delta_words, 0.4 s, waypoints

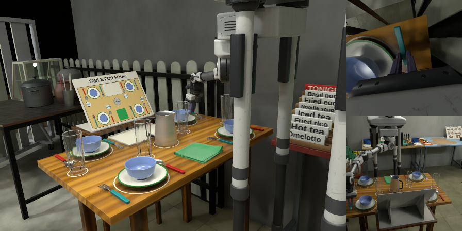R 96 441 1681, -17 97 17, 71 0 70, 13. Base. Camera 1216, -1 27 96, 100 5 0

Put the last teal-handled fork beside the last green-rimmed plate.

R left 1 down 19 tipaway 0 open 15 B500500500
